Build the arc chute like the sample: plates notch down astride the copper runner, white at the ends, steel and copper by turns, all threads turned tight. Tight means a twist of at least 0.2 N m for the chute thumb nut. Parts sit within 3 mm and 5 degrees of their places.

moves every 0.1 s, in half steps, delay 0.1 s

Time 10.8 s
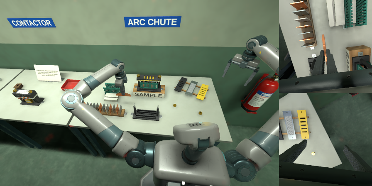C547 R653668419500600500573500432128e682628344 L463695421500600501513499599007e407634357

L613458427e545446510
L615460428e551442511
L615468428e555442512
L613492427e558448518
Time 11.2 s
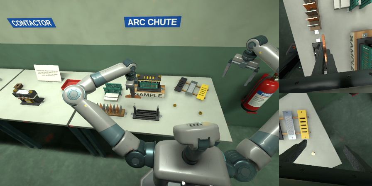C547 R653668419500600500573500432128e682628344 L483688409500600501513500599007e415624358

L607522432e557460524
L585564445e546482535
L560598460e534504543
L534620477e521524549
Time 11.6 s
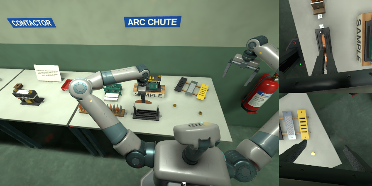C547 R653668419500600500573500432128e682628344 L499697399499600501513500599007e423619362

L516624488e513536550
L505612495
L500592498
L500564498
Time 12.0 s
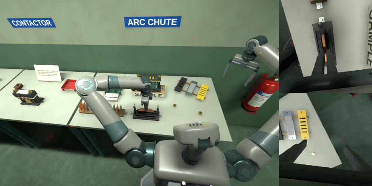C547 R653668420500600500573500432128e682628344 L501718398500600500513500599007e425624370

L500542498
L500520498
hold
hold
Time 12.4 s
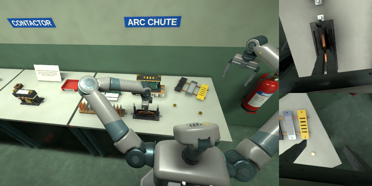C547 R653668419500600500573500432128e682628343 L501723398500600500513500599007e425626372

hold
L498504498
L498508498500500502500
L500508500
L502504500
L500500498
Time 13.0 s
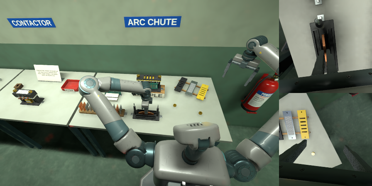C547 R653668419500600500573500432128e682628343 L501725398500600500513500599007e427626373

L497500495
hold
L498500498
L500504498
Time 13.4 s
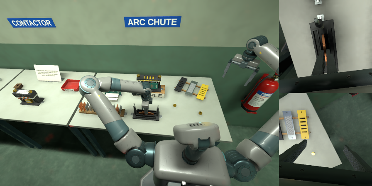C547 R653668419500600500573500432128e682628343 L501725398500600500513500599007e426626373

L500508498
L500506498
hold
hold
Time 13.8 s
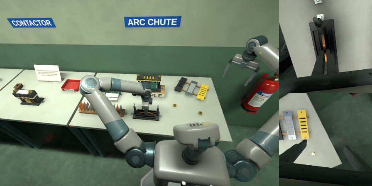C547 R653668419500600500573500432128e682628343 L501726398500600500513500599007e426627374

L498502498500500500511
hold
hold
L500498498
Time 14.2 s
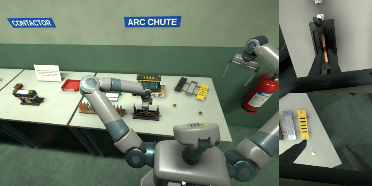C547 R653668419500600500573500432128e682628343 L501727398500600500513500599018e426627374

L500488498
L500474498
L498448502e490490482
L493420503e488482472
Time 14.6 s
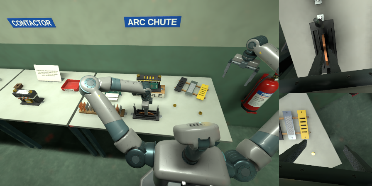C547 R653668420500600500573500432128e682628343 L501723398500600500513500599018e426626372

L480402513e477482462
L462396529e472486458
L439410546500500500514e463504462
L423434562e460518472
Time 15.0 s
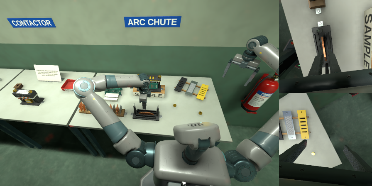C547 R653668419500600500573500432128e682628343 L496706403500600500513500599032e421624365

L409458570e460528482
L404474577e465532489
L402482579e471532494
L400486579e476532499
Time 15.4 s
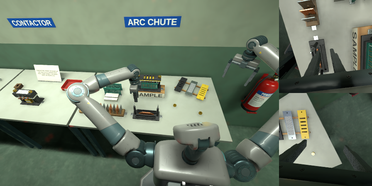C547 R653668420500600500573500432128e681628344 L479700416501600499513501599032e414629361

L400488579
L400488579
L402488581
L400488581
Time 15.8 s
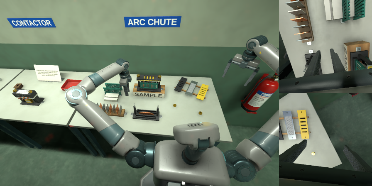C547 R653668419500600500573500432128e682628343 L461697430501600499513501599032e411634362

L402486579
L402486579
L402486581
L402490581
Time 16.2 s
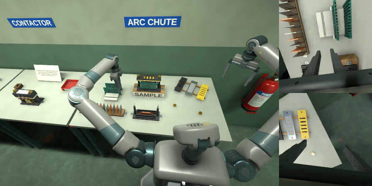C547 R653668419500600500573500432128e682628343 L444695444501600499513501599032e412636365

L406502576
L415526569
L436548551
L459562533
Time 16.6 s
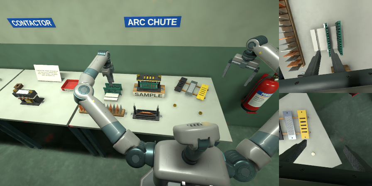C547 R653668420500600500573500432128e682628343 L429698456501600499513501599032e416639373

L482558516
L493546505
L500528500
hold
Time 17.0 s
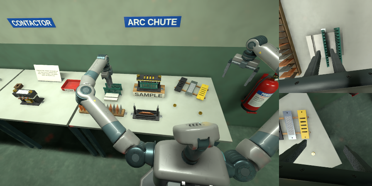C547 R653668419500600500573500432128e682628343 L426707458500600500513500599032e415643374

hold
hold
hold
L500510498
L500522498
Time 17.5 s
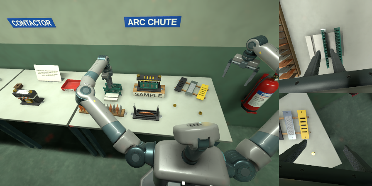C547 R653668419500600500573500432128e682628343 L426708459500600500513500599032e414643374

L500534498
L503538496
L503534496
L501524496
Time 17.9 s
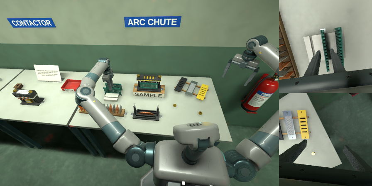C547 R653668420500600500573500432128e682628343 L426715459500600500513500599032e413646374

L500512498
hold
hold
L500498498500500500475
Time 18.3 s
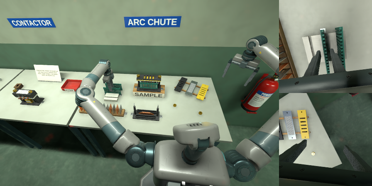C547 R653668419500600500573500432128e682628343 L426717459500600500513500599032e413646374

hold
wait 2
L501496496
L501486496502500500497
L500478498
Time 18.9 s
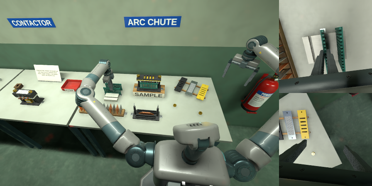C547 R653668420500600500573500432128e682628343 L426717458500600500513500599009e413646374

L502468498
L502464498500500500500
L503452496
L505440493
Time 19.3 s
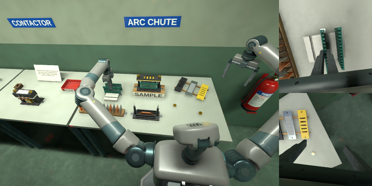C547 R653668419500600500573500432128e682628343 L426712459500600500513500599009e414644373

L519418482e510474497
L535404469
L556410447
L575428430
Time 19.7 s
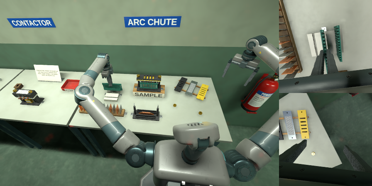C547 R653668420500600500573500432128e682628343 L430698455500600500513500599009e414638370

L587450417
L593462412
L596470411
L598472411
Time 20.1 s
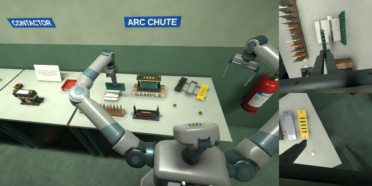C547 R653668419500600500573500432128e682628343 L445689442499600501513499599009e411633363

L598472409
L598472409
L596470409
L596470409e516470488
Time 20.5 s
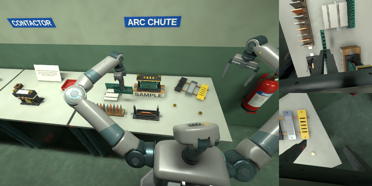C547 R653668419500600500573500432128e682628344 L462685426499600501513499599009e412627357

L598472411
L598472411
L598472411
L598476409
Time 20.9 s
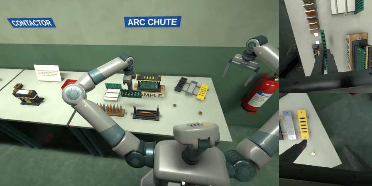C547 R653668420500600500573500432128e681628344 L479680411499600501513499599009e416620355

L596494409
L591520414
L574558432e530486518
L553590451
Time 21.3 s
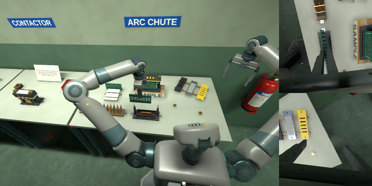C547 R653668419500600500573500432128e681628344 L496680396499600501513499599009e423613354

L528612472
L512616488
L503604494
L501586496
